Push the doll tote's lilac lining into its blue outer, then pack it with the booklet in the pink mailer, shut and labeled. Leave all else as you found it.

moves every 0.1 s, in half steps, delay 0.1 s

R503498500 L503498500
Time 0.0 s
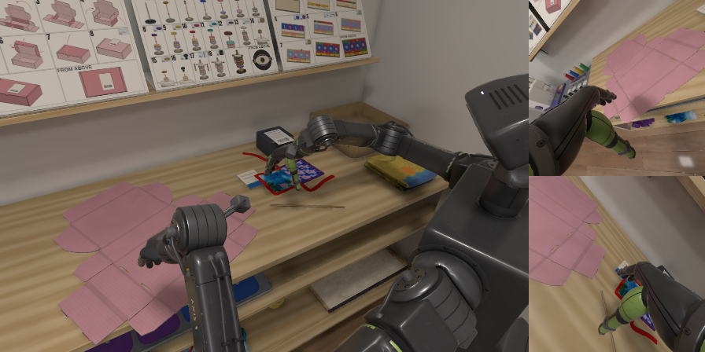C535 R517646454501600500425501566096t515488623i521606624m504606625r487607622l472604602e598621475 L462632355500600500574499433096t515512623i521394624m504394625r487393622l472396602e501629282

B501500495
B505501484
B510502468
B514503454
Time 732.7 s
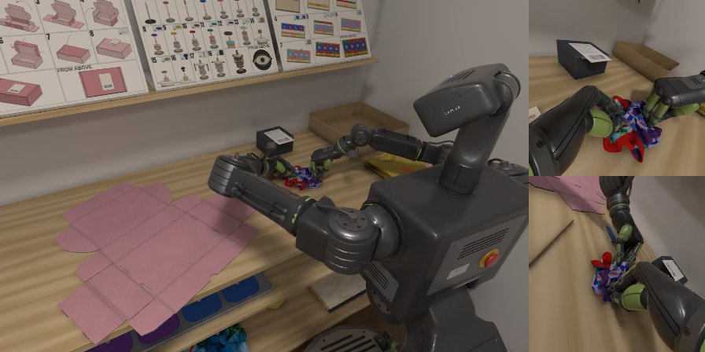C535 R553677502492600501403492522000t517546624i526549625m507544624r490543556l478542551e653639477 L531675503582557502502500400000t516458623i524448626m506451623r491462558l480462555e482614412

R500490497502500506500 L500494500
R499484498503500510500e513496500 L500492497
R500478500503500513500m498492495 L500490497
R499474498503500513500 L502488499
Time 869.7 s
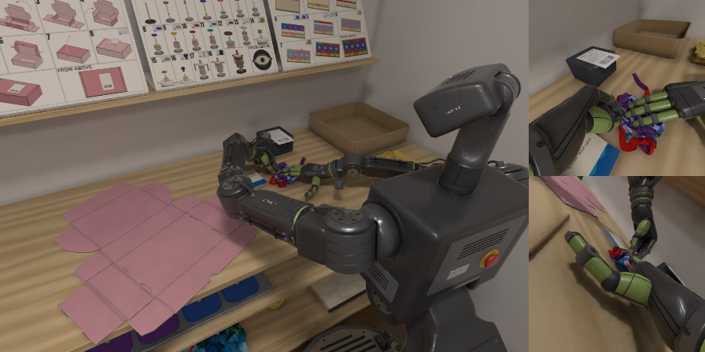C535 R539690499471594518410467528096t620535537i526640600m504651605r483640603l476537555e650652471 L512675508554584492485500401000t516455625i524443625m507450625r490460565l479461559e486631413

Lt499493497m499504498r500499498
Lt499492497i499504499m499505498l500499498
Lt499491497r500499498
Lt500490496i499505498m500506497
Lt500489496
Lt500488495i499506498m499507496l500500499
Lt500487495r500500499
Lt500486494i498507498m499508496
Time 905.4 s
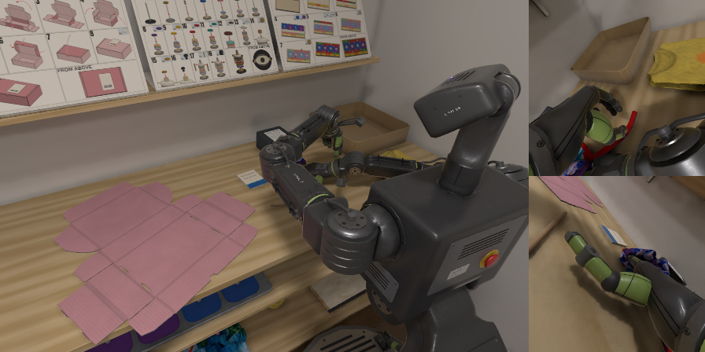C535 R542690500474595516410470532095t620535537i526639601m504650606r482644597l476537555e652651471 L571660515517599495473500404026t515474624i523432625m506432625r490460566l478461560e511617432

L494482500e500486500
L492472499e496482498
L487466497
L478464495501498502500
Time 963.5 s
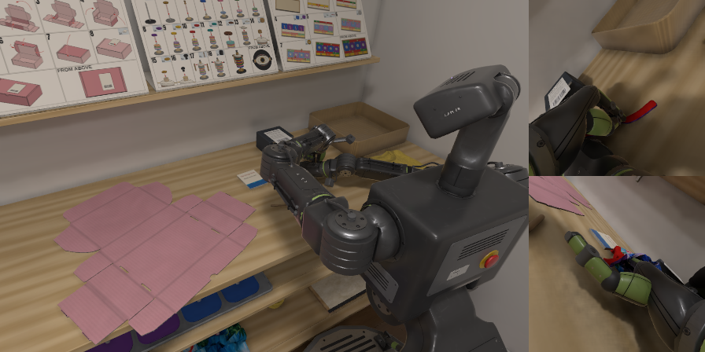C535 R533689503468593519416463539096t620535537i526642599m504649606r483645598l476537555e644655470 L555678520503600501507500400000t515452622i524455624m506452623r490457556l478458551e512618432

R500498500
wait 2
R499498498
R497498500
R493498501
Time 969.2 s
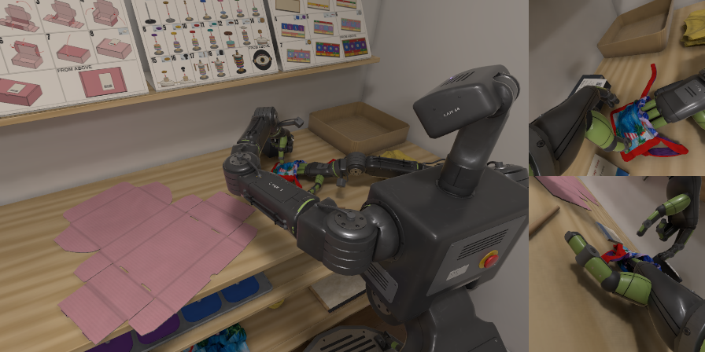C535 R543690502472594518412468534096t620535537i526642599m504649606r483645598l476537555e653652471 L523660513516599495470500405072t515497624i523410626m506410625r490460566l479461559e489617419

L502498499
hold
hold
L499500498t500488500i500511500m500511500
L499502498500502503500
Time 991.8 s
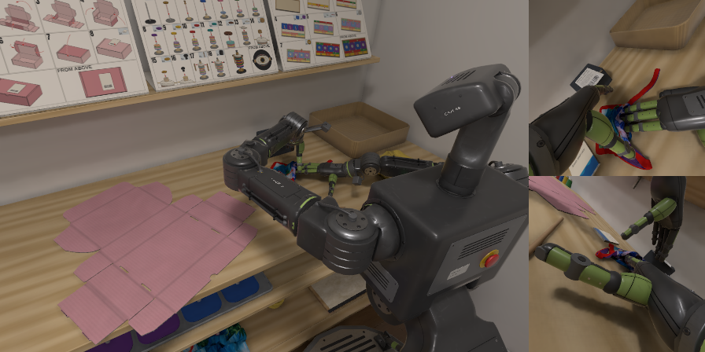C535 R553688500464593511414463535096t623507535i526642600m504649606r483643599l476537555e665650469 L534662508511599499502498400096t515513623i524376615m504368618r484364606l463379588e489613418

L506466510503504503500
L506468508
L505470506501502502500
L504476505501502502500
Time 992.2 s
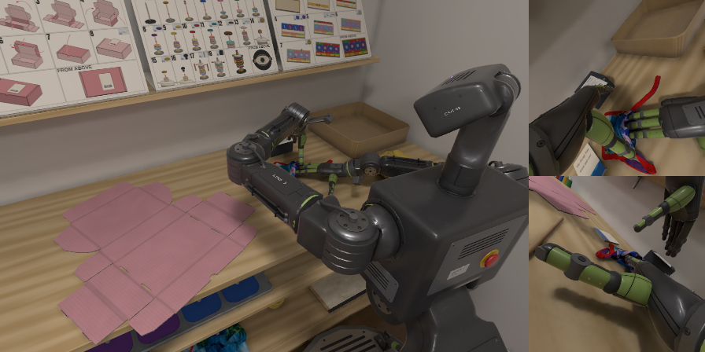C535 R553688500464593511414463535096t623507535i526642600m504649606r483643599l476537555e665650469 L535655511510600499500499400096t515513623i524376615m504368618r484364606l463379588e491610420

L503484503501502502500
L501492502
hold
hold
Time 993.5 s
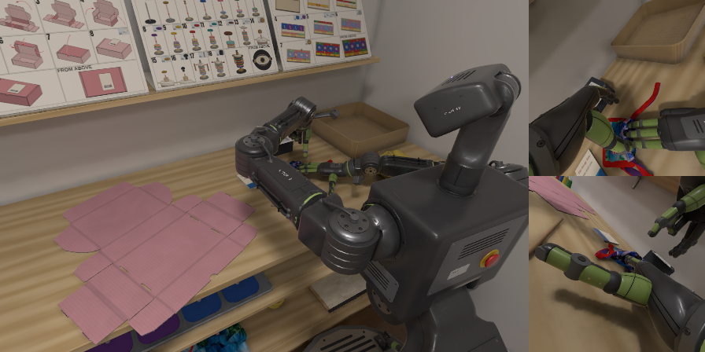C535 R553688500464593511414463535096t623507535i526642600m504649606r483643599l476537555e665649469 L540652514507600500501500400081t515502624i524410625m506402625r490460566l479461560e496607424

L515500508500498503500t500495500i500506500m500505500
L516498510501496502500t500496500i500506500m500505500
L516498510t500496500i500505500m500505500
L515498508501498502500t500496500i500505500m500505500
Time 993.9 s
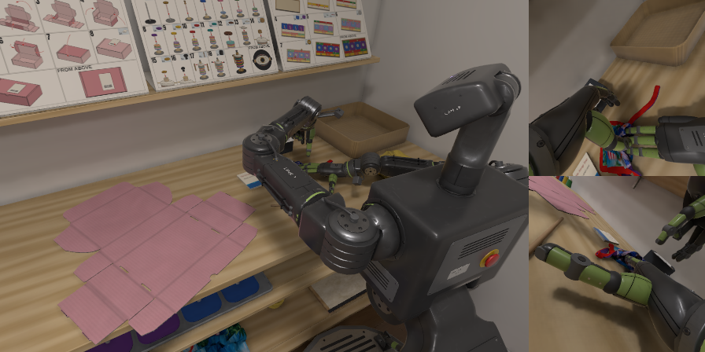C535 R553688500464593511414463535096t623507535i526642600m504649606r483643599l476537555e665649469 L543653517506600500503500400069t515496624i524417625m506408625r490460566l479461560e500607427

L513498510t500496500i500505500m500505500
L513498510500496503500t500496500i500505500m500505500
L515498508t500496500i500505500m500505500
L515498508501498502500t500496500i500505500m500505500
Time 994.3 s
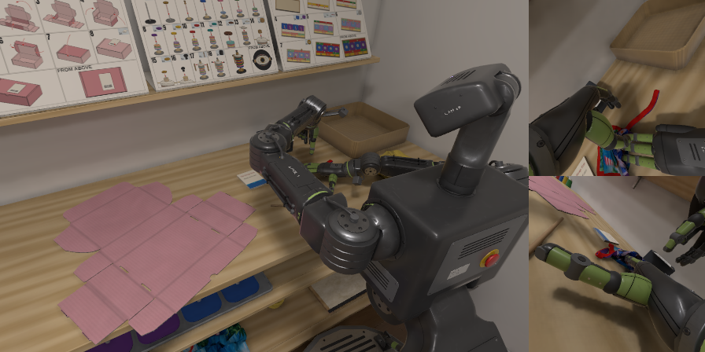C535 R553688500464593511414463535096t623507535i526642600m504649606r483643599l476537555e665649469 L546654520504600500505500400057t515491624i524423625m506414625r490460566l479461560e505607429

L512500508501498502500t500496500i500504500m500505500
L511500507t500496500i500504500m500505500
L508498504500498500500t500495500i500504500m500505500
L504498502t500495500i500504500m500505500
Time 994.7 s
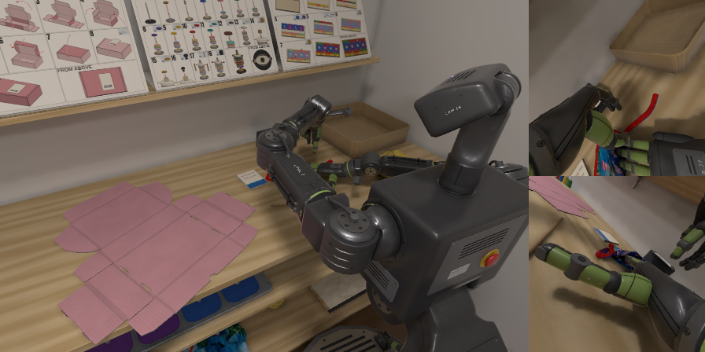C535 R553688500464593511414463535096t623507535i526642600m504649606r483643599l476537555e665649469 L549654522503600500507500400045t515486624i524430625m506422625r490460566l479461560e510607431

Lt500495500i500504500m500505500
Lt500495500i500504500m500505500
Lt500495500i500504500m500505500
Lt500495500i500504500m500505500
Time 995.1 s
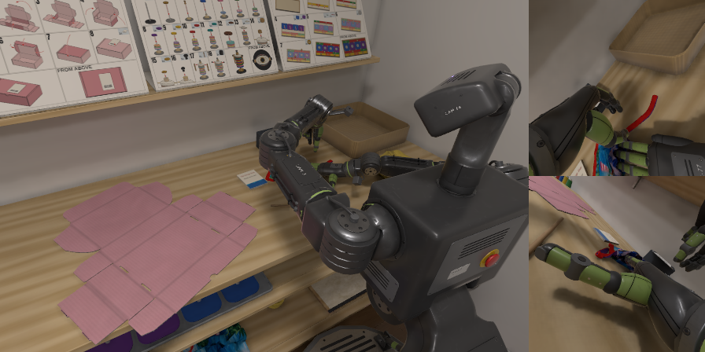C535 R553688500464593511414463535096t623507535i526642600m504649606r483643599l476537555e665649469 L550654523504600500507500400035t515481624i524434625m506427625r490460566l479461560e510607432

Lt500495500i500504500m500505500
Lt500495500i500504500m500505500
L500502497t500495500i500505500m500505500
L502508499t500495500i500505500m500505500
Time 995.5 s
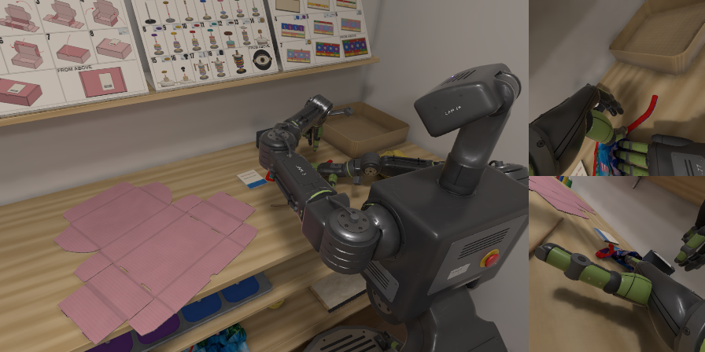C535 R553688500464593511414463535096t623507535i526642600m504649606r483643599l476537555e665649469 L550654523504600500507500400022t515474625i524440625m506434625r490460566l479461560e510608432

L503516500t500495500i500505500m500505500
L504522499t500495500i500505500m500505500
L506526500t500495500i500505500m500505500
L506528500t500495500i500505500m500505500
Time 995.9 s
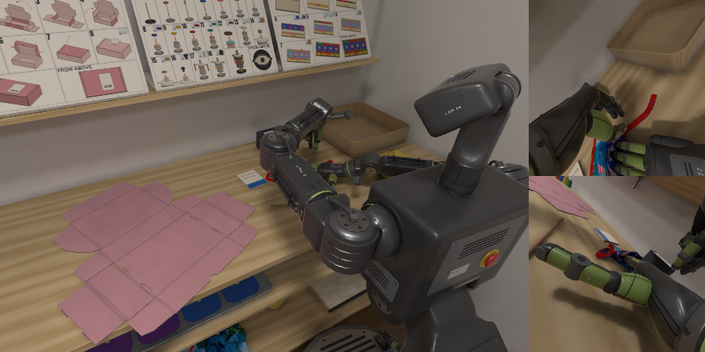C535 R553688500464593511414463535096t623507535i526642600m504649606r483643599l476537555e665649469 L551658523504600500507500400009t515468625i524446626m506441625r490460566l479461560e511610432

L506528500t500495500i500503500m500505500e511510504
L506528500t499495500m500505500
L506526500t499495500m500505500
L504524499t500494500
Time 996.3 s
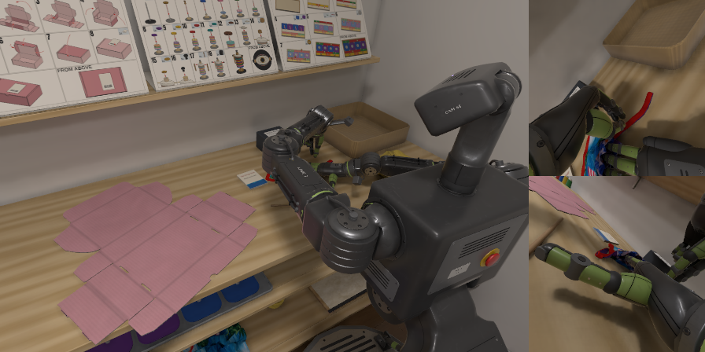C535 R553688500464593511414463535096t623507535i526642600m504649606r483643599l476537555e665649469 L552665524504600500507500400000t515462625i524450626m506447625r490460566l479461560e513613433

L504516499t501489496i499505498m500505497r500500499l500500499
L502510499t503477490i497511495m499511494r500500497l500500497
Lt503474487i496513494m499512493
Lt502481491i497509496m499509495r500500497l501499497
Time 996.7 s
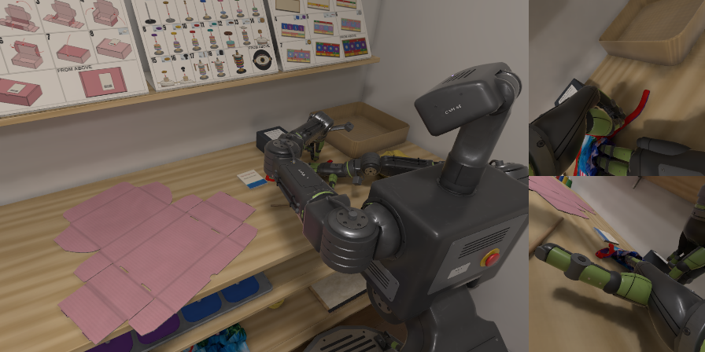C535 R553688500464593511414463535096t623507535i526642600m504649606r483643599l476537555e665649469 L553669524504600500507500400000t515456623i524451625m505451624r490460564l479460558e513615433

Lt502490496i498505498m501504498r500500497l501499498
Lt501500500i500501500m502499501r500500497l501499498
Li500501500r500500497l500500498
Lt500499499i500501499r500499498l500500498
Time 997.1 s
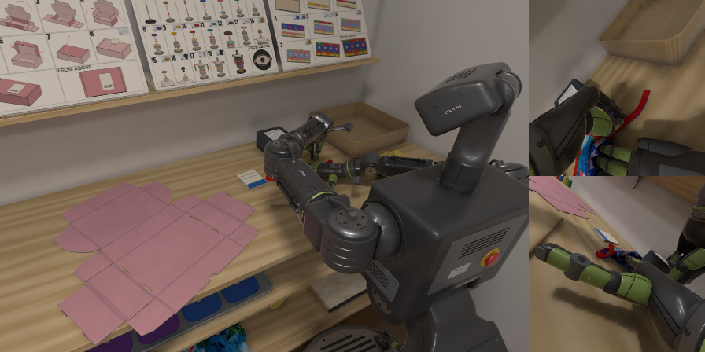C535 R553688500464593511414463535096t623507535i526642600m504649606r483643599l476537555e665649469 L553669524504600500507500400000t515457624i524450626m506450625r490460561l479459555e513615433

L502500499i499501499m499501499
L504502499r500498500
L508504501l500500501
L514506504r500499501
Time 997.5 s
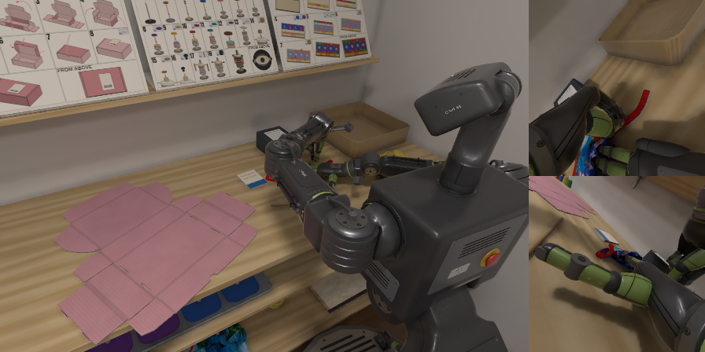C535 R553688500464593511414463535096t623507535i526642600m504649606r483643599l476537555e665649469 L554669524504600500507500400000t515458623i524450625m505450625r490459559l479459554e515615433

L518510506
L519510507i500502500
L515512506m501501500
L513512503
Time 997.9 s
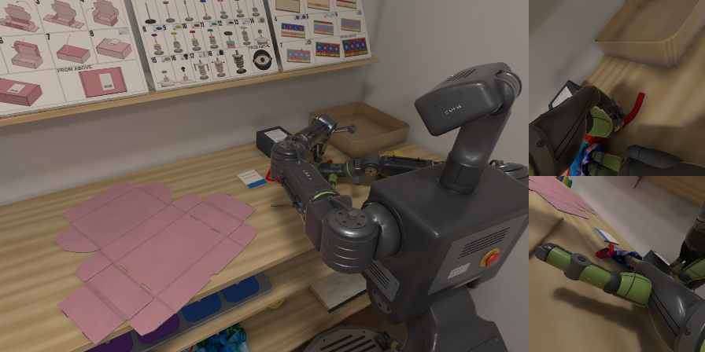C535 R553688500464593511414463535096t623507535i526642600m504649606r483643599l476537555e665649469 L557672526504600500507500400000t515458623i524449626m505450625r490458560l478459555e519617435

L506514500t501497500i499502499
L502514499
L497514497
L499514496t500497499i499502499
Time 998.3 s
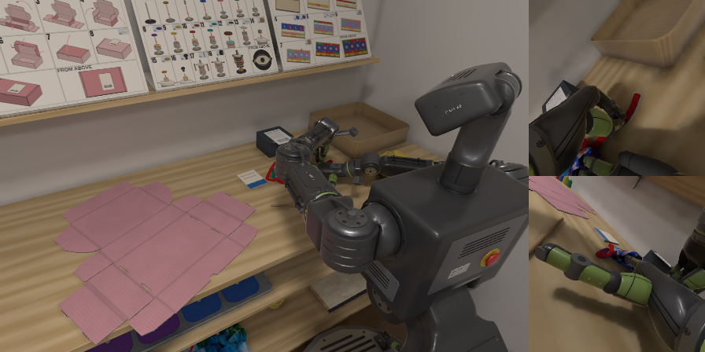C535 R553688500464593511414463535096t623507535i526642600m504649606r483643599l476537555e665649469 L559675527504600500507500400000t515458624i524450625m506450625r490458560l478459555e521619435

L502512496
L505508496t502482492i496512495m499508495
L506506495t504468482i494519491m498515490
L506506495t507461475i493523488m498518488r500500498l501500498
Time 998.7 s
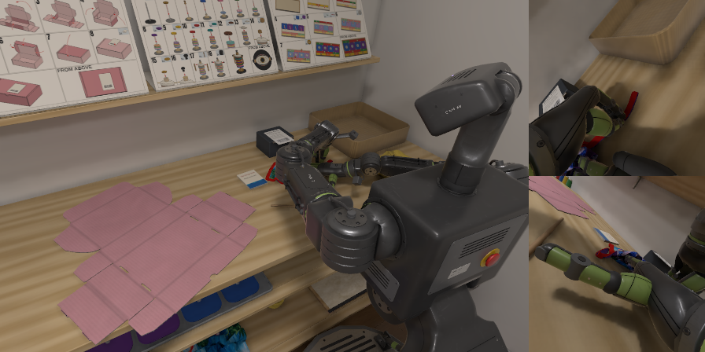C535 R553688500464593511414463535096t623507535i526642600m504649606r483643599l476537555e665649469 L559678527504600501507500400000t515457623i523450625m506451624r490458560l478459555e521620435

Lt506463476l500499498
Lt506464477r500499497l500499498
L502504496l500499498
Lr500499498
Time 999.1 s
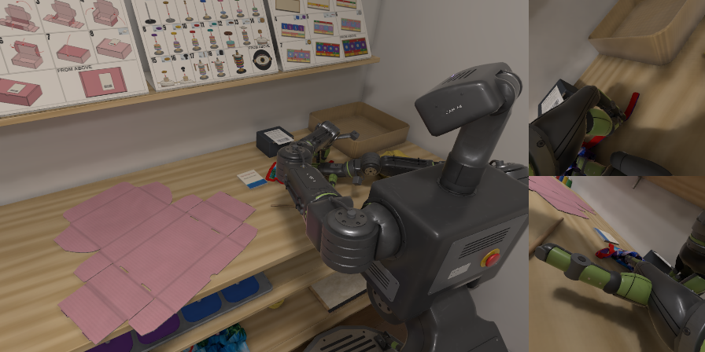C535 R553688500464593511414463535096t623507535i526642600m504649606r483643599l476537555e665649469 L560678527504600501507500400000t515454623i523453625m506453623r490458557l478458552e522620435

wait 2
Ri500501498r501494506
hold
Ri500502498
Ri501503496
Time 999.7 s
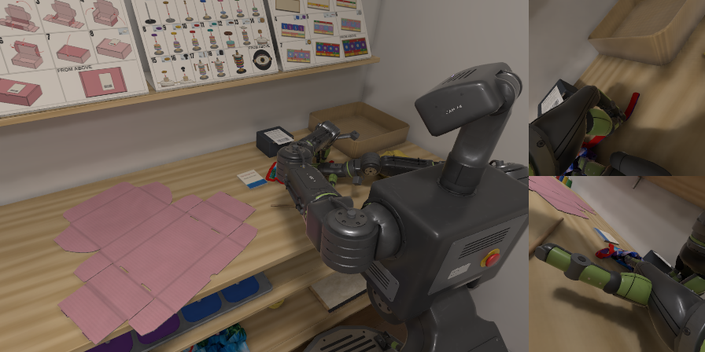C535 R553688500464593511414463535096t623507535i526641601m504649606r483639603l476537555e665649469 L560678527504600501507500400000t515454623i523453625m506453623r490457556l478458551e522620435

hold
hold
Ri500503497
hold
Ri500502498
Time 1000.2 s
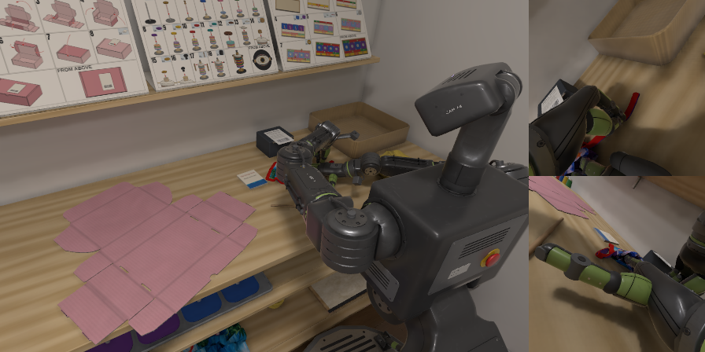C535 R553688500464593511414463535096t623507535i527643598m504649606r484638604l476537555e665649469 L560678527504600501507500400000t515454623i523453625m506453623r490457556l478458551e522620435

Ri500499501
hold
Ri500500499
hold
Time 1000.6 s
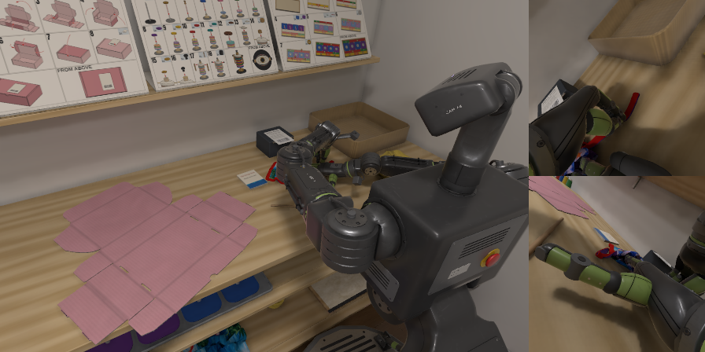C535 R553688500464593511414463535096t623507535i526641600m504649606r484638604l476537555e665649469 L560678527504600501507500400000t515454623i523453625m506453623r490457556l478458551e522620435

Ri500503496
R499498498
R497500500500500497500
R494500502502502496500
R493500504505502496500
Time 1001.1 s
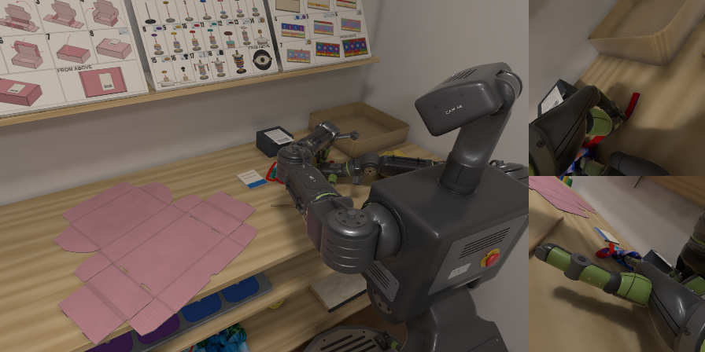C535 R552689500465593511414464535096t623507535i526641600m504649606r484638604l476537555e664649469 L560678527504600501507500400000t515454623i523453625m506453623r490457556l478458551e522620435

R491500505505502496500
R490500503
R487498503
R487498503
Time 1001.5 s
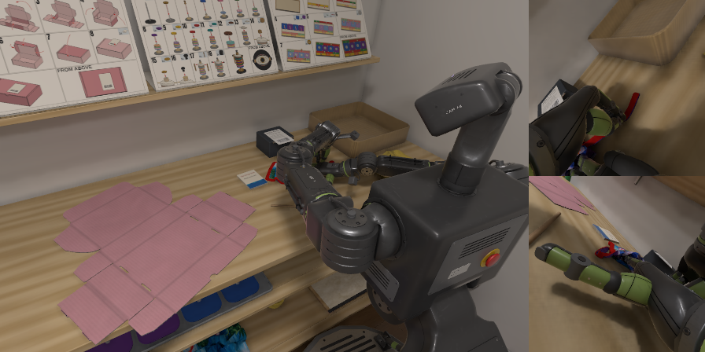C535 R551689501467593513414464536096t623507535i526641600m504649606r484638605l476537555e662649470 L560678527504600501507500400000t515454623i523453625m506453623r490457556l478458551e522620435

R487498503
R487498503
R487498503
R488498505
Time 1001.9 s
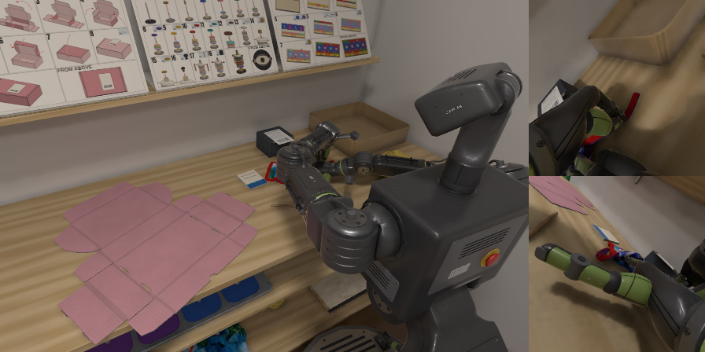C535 R547689503467594513414465536096t623507535i526641600m504649606r484638605l476537555e658650471 L560678527504600501507500400000t515454623i523453625m506453623r490457556l478458551e522620435

R487498503
R488498502
R491498502
R493498501
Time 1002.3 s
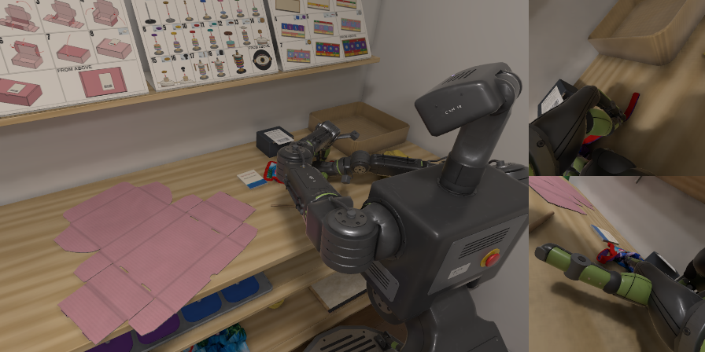C535 R545689504467594513414465536096t623507535i526641600m504649606r484638605l476537555e656650471 L560678527504600501507500400000t515454623i523453625m506453623r490457556l478458551e522620435

R494498500
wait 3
R499498498
R497498500 L502504496
R494498502 L505504496
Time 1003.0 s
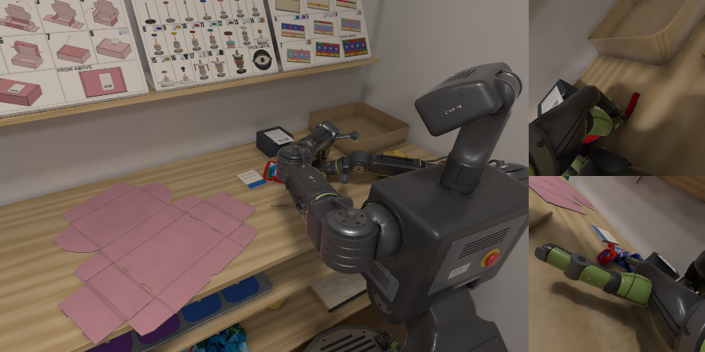C535 R545689504467593513414464536096t623507535i526641600m504649606r484638605l476537555e655650471 L560678527504600501507500400000t515454623i523453625m506453623r490457556l478458551e522620435

R493498504 L506504495
R491498505 L506504495
R491500505 L507504496
R491500505 L507504496
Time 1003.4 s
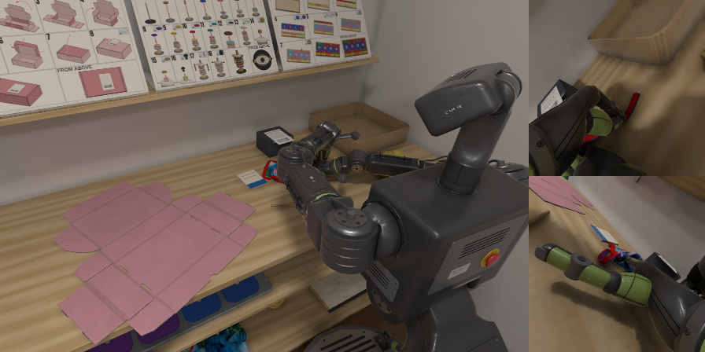C535 R543689505467593513414464536096t623507535i526641600m504649606r484638605l476537555e653649472 L561678526504600501507500400000t515454623i523453624m506453623r490457556l478458551e522620435

R490500503 L507504496
R490498503 L507504496
R490498503500502500500
R491498505 L505504496
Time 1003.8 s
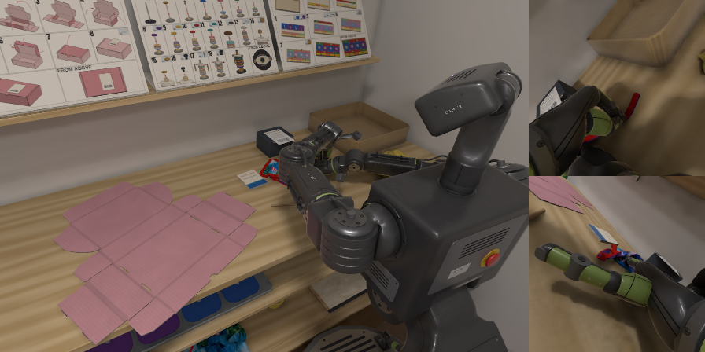C535 R541689507467593513414464536096t623507535i526641600m504649606r484638605l476537555e651649472 L562678527504600501507500400000t515454623i523453624m506453623r490457556l478458551e523620436

R490498503 L505504496
R488498505 L505504496
R488498505
R491498505500502500500 L503504497
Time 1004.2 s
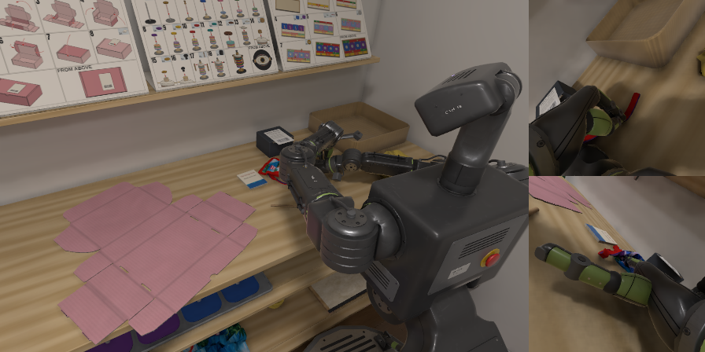C535 R539689508467593513414464537096t623507535i526641600m504649606r484638605l476537555e648649473 L563678527504600501507500400000t515454623i523453624m506453623r490457556l478458551e524620436

R491498505 L505504496
R493498504
hold
R497498500
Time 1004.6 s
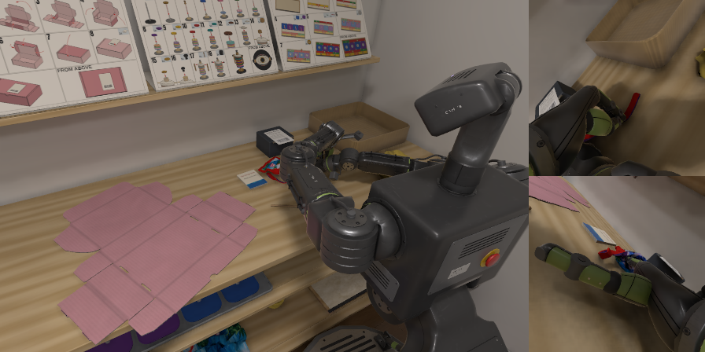C535 R537689509467593514414464537096t623507535i526641600m504649606r484638605l476537555e646649473 L563678527504600501507500400000t515454623i523454624m506453623r490457556l478458551e524620436

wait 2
R500498497
hold
L500500497
L500496497
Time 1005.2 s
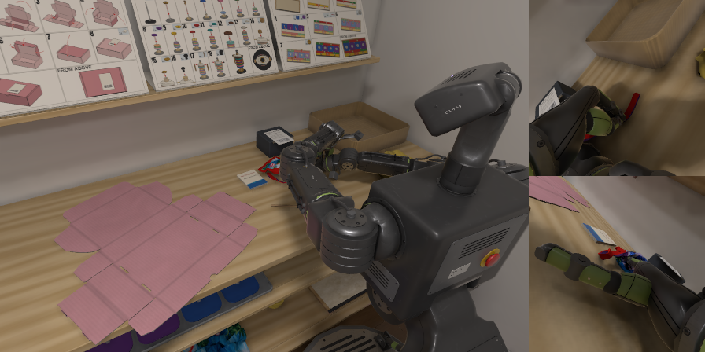C535 R537689509467593514414464537096t623507535i526641600m504649606r484637605l476537555e646649473 L563678527504600501507500400000t515454623i523453624m506453623r490457556l478458551e524620436

R500498497500500497500 L500490500
R500498497 L498482501
R499498496 L496472501
R502498496499500498500 L493466501
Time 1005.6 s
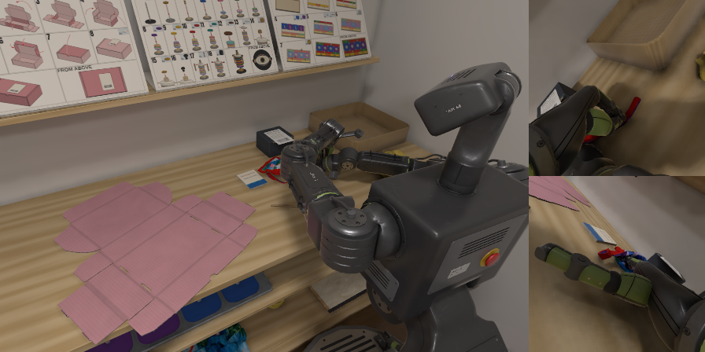C535 R537689509468594514414465537096t623507535i526641600m504649606r484637605l476537555e646649473 L563676527504600500507500400000t515454623i523453625m506453623r490457556l478458551e525620436

R505498493 L487462500500502500500e494478500
R506498492 L482458500500504500500t504475487i495513494m499510494e487476497
R505498491 L479454500502504499500i496511494e484474500
R507498489 L480454498500504497500t502486494i497505497m500505498r499500501l501501501e486482496
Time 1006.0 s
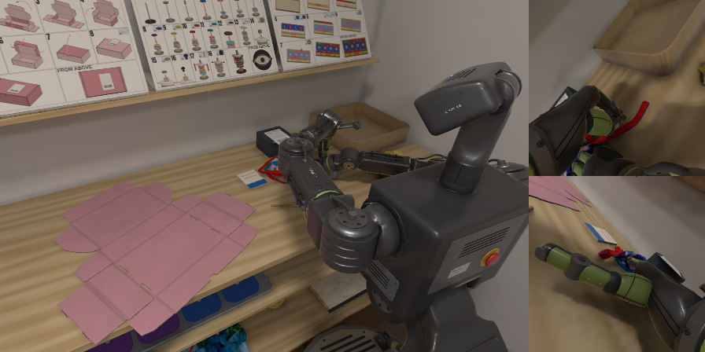C535 R538690508469594513414466538096t623507535i526641600m504649606r484638605l476537555e647649473 L560667528504600500505500400000t515454623i525454624m506453623r490457556l478458551e523615436

R508496491 L479450500500504497500l500500501e489484499
R508498491e504500499 L476456497499504498500t503480490i496507496m499508496r500499498l500499498e487482497
R508498491e507500499 L474468493499506498500t503481490m498508495l500499498
R508498491 L470476489499508498500t502490495i499506498m498504498l500499498
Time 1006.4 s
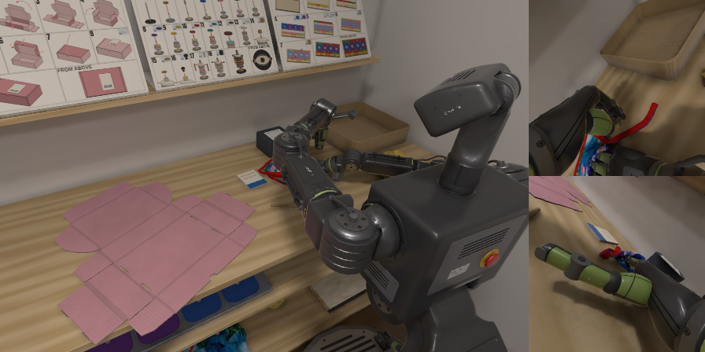C535 R540690506469594513414466538096t623507535i526641600m504649606r484638605l476537555e650650472 L555658528505600500502499400000t515452622i525452625m504452624r490457555l478458550e518610435

R507498489 L466482484497508497500t501500499i499500500m501499501r499499498l500499498
R508498488500498500500 L462490483496508495500t501505501i500499501m502497502r499499500l500501500
R509498489 L462492483496510495500t500505501r500501502l501502502
R509498489 L463492481497510497500r500502504l501502504
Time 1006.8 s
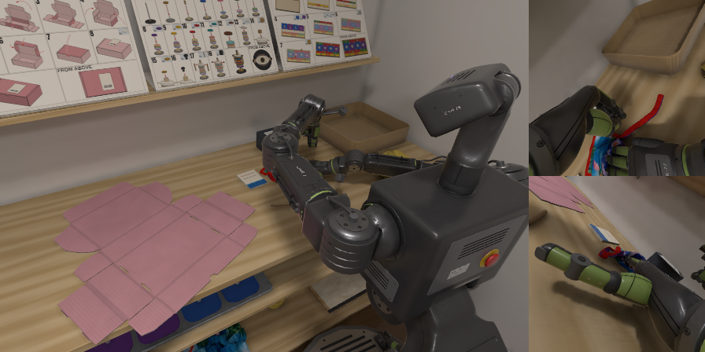C535 R542689505469594513413466537096t623507535i526641600m504649606r484638605l476537555e651650472 L548655525507600497496497400000t516453621i526449626m505452624r490456554l478458549e512610433

R508498491 L465492483497508497500m500498501r500502504l501501504
R507498489 L467494483496508498500r500501503
R506498492502498499500 L474496488496506498500m500497501l501500502
R503498495 L485496492499504498500t500503500r500500501
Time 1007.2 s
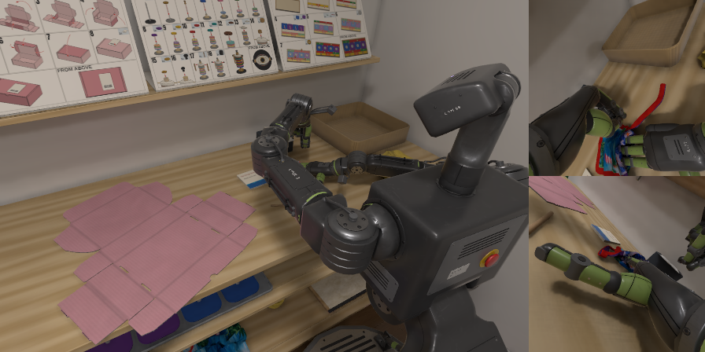C535 R544690503469594513413466537096t623507535i526641600m504649606r484638605l476537555e654650471 L541654522509599494489495401000t516454621i526449626m505452624r490458559l478459554e506611430

L492496494i499500500
R500498497 Li499500500
Li499500500
Li501500500
Lt499510503i501489503m498489502r500504503l501503503
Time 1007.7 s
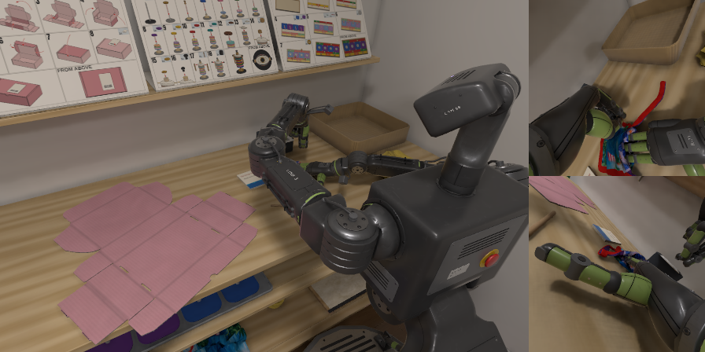C535 R544690503469594513413466536096t623507535i526642600m504649606r484638605l476537555e654650471 L539654521509599494488495401000t516455621i525449626m505452624r490458560l479459554e504611429

Lt499526503m499489501r500500508l501500507
Lt500536502i500490502m499490500r499500509l501500508
Lt502533502i499482502m500483505r499499510l499500508
Lt501521501i498483501m500481505r498498510l499499508
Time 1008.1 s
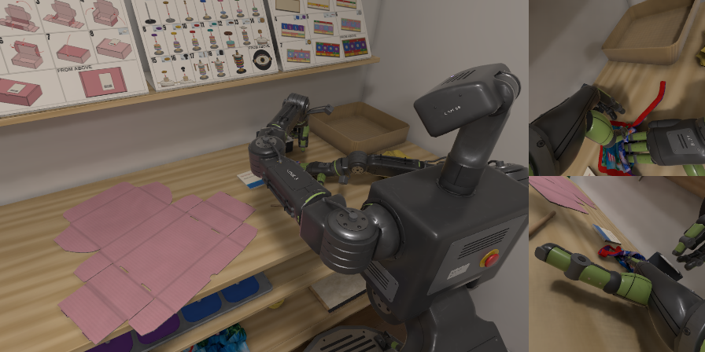C535 R544690503469594513413466536096t623507535i526642599m504649606r484638605l476537555e654650471 L540654521509599494488495401031t516484624i526437629m504439625r489459569l479460562e504611429

Lt500515500i496486500m500480504r499497510l499498508
Lt499513498i496488499m500480502r500496510l499497509
Lm501480500r500495510l500496508
Lt499506499i499490499m501481499r500494510l500495508
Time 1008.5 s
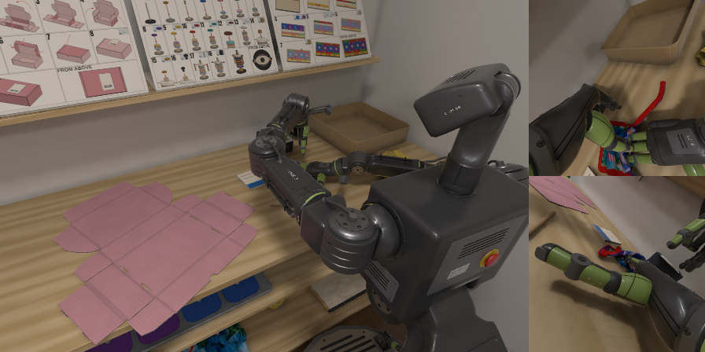C535 R544690503469594513413466536096t623507535i526642599m504649606r484638605l476537555e654650471 L540654521509599494488495401074t516506624i522421629m503412631r489456582l478459573e504611429

Li500490499m500483497r500493509l500494508
Li500490499m500485496r500492509l498494508
Li500490498m500486495r500491509l499493507
Li500489498m500487494r500490508l500491507
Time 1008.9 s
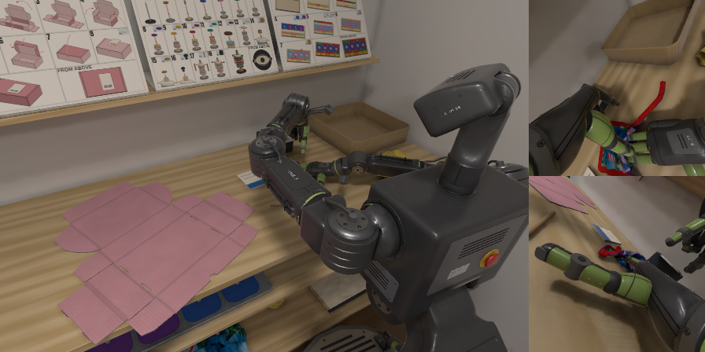C535 R544690503469594513413466536096t623507535i526642599m504649606r484638605l476537555e654650471 L540654521509599494488495401096t515510624i521411628m504388627r488445596l477450585e504611429

Li500489498m500489495r500489507l500490506
R502496499 L499498496i500490497r499488507l500490505
R503496500500498497500 L498496494500498497500i501489497r499487506l499489505
R506494500502496493500 L495496491500496497500i501490497r499486505l499489504
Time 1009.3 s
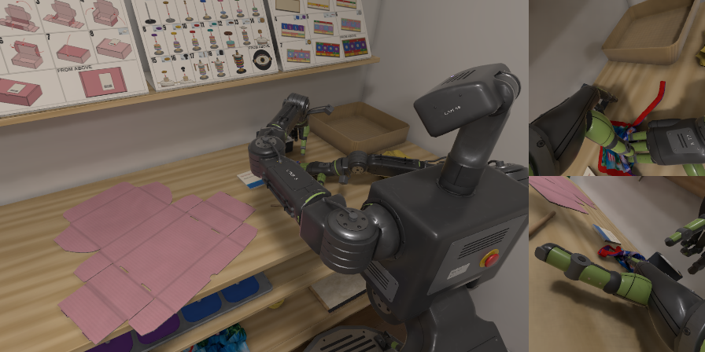C535 R544689503470594513413467535096t623507535i526642599m504649606r484638605l476537555e654650472 L539654521510599494489495401096t515510624i521401626m504377622r488430606l476437593e503611429

R508494504501494492500 L494496487502496499500i501490497r499486504l498488503
R509496505502492493500 L493496485502494499500i501489496r499485502l498488502
R509494508502490496500 L494494484500494497500i501490495r499485501l498487501
R511496509500488497500 L496494485500494497500i500492496r500487501l498487500
